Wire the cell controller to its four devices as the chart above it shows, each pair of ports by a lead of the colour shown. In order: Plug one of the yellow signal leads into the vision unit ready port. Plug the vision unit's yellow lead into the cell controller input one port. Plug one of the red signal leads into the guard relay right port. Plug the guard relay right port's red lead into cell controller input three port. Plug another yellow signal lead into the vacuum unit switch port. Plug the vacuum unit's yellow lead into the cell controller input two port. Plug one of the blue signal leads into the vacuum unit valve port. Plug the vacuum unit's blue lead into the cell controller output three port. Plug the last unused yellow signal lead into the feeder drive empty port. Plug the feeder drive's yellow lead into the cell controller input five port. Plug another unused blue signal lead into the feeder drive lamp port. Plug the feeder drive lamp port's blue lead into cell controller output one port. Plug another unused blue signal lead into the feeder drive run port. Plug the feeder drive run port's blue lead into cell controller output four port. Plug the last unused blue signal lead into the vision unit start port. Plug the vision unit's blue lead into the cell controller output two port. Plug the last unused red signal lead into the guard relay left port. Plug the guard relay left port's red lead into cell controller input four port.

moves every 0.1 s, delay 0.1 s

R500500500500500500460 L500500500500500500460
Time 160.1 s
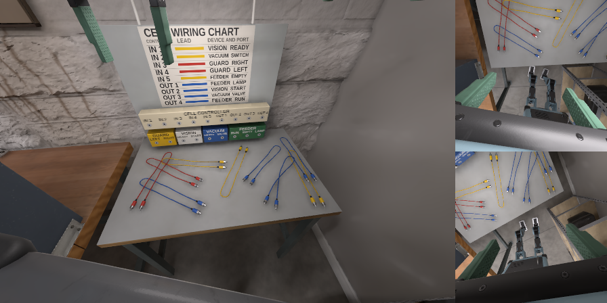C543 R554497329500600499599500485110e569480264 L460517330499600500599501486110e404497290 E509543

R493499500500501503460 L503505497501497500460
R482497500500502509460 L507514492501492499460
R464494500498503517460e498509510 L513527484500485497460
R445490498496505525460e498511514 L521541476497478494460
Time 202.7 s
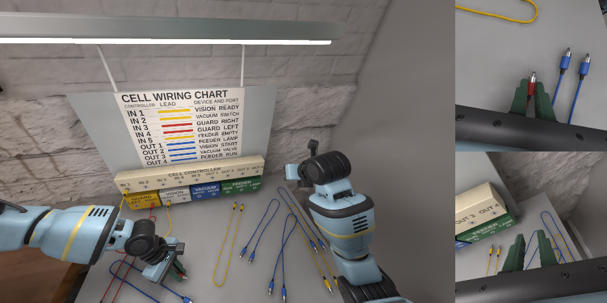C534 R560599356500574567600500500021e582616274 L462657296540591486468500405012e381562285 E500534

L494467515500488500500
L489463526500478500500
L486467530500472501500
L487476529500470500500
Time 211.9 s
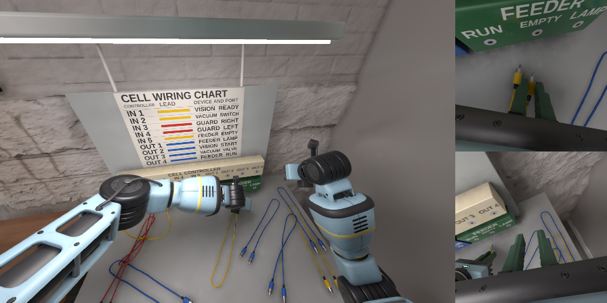C534 R560598356500574567600500500021e582616274 L510649359513586549597500475012e436570307 E500534

L448492469499486500500e452494497
L447495469499483501500e456497494
L447496470500481501500e460499492
L446498478500481501500e463499490
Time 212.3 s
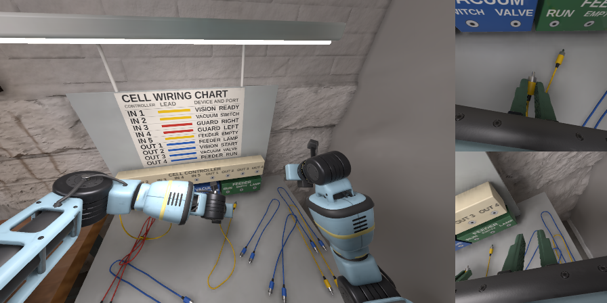C534 R560599356500574567600500500021e582616274 L488645345502586550600499498012e417568305 E500534

L448501491499483501500e467499489
L462504519499487500500e483499494
L479507542500491500500e502501501
L490506544500495500500e510501504
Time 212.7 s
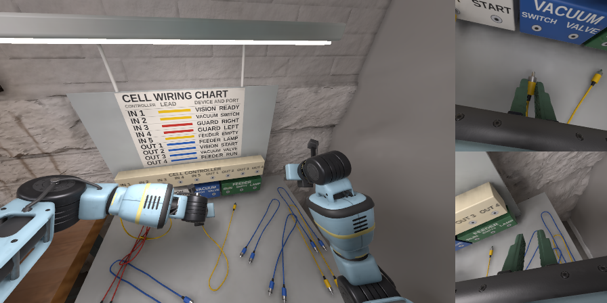C534 R560599356500574567600500500021e582616274 L471647351491587549598500518013e409568302 E500534

L495502532500498500500
L497499516
hold
L500500500
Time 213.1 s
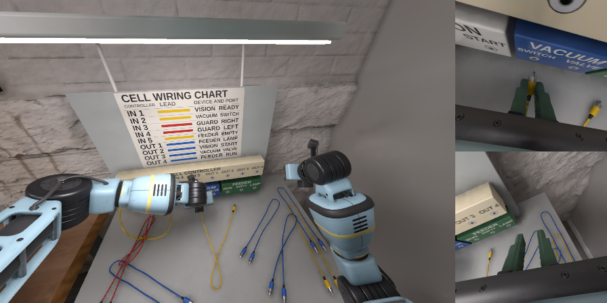C534 R560598356500574567600500500021e582616274 L470647360490587549598500520013e411568303 E500534

hold
L500500502
L497501508
L494501515501500500500
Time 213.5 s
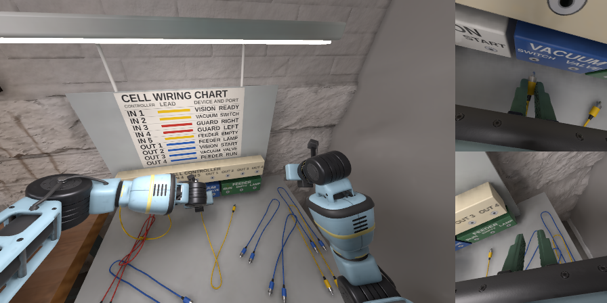C534 R560598356500574567600500500021e582616274 L469647361490587549598500520013e411568303 E500534

L494501516
L497500514
L498499513
L498500514
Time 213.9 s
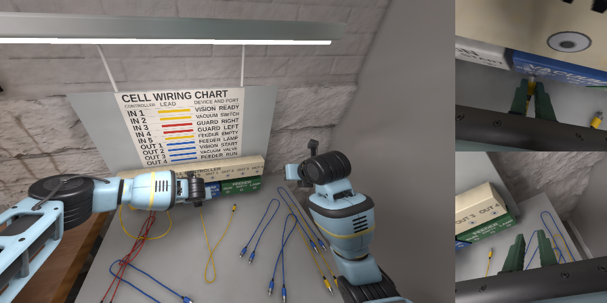C534 R560598356500574567600500500021e582616275 L467647367490587549598500520013e412569304 E500534

L498500513
hold
hold
hold
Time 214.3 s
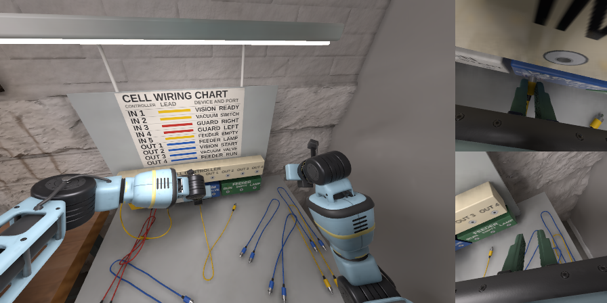C534 R560598356500574567600500500021e582616275 L467647368490587548598500520013e413569304 E500534

hold
L500500505501500500515
L501499500501500500513e501496501
L505491493501500500500
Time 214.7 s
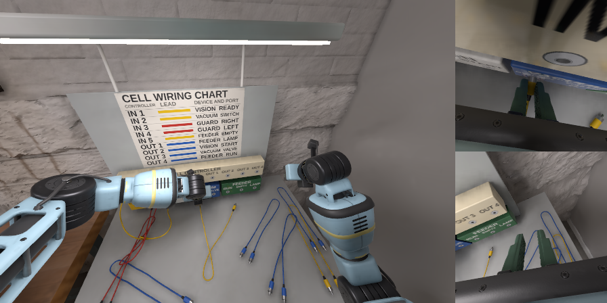C534 R560598356500574567600500500021e582616274 L467647368490587548598501520026e413568304 E500534

L512484483500501500500
L531482484499507500500
L551486490498515500500
L559492495497523500500e530495509
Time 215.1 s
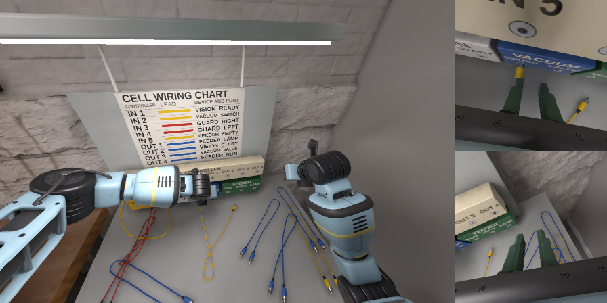C534 R560598356500574567600499500021e582616275 L480641362495588548600501509026e418565306 E500534

L557497498496528500495e529495508
L555504498496527500500e533501506
L552512498497523500500e537508503
L535520499498515500500
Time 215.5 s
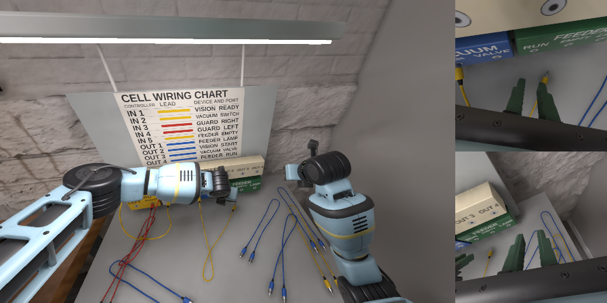C534 R560598356500574567600499500021e582616274 L504642361512590541596501471021e432566308 E500534

L515524500499507500500
L502517500
L499506500
L499500500
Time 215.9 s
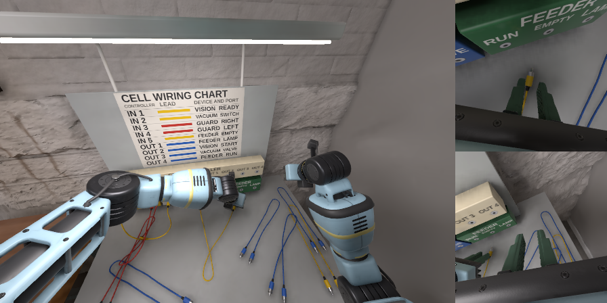C534 R560598356500574567600500500021e582616274 L508649361514591540594500465021e436570307 E500534

hold
L500502501
L501511504500501499500
L502521506
